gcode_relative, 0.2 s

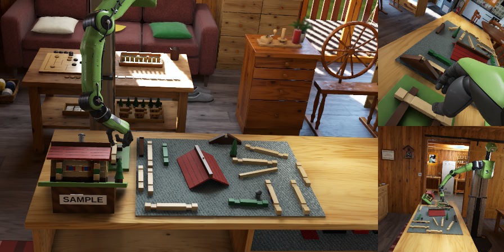R -12 -570 81, -3 11 -99, 100 3 -3, 26, tips 15 26 124, 24 68 125, 6 68 125, -10 40 65. Base. Camera 50 -2123 1036, 11 87 -49, 99 -9 8

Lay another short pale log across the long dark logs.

G91 G1 X36.6 Y-25.4 Z25.3 A1.5 B-0.4 C1.0 S26.2
M100 (ring) 0.0 0.1 1.1
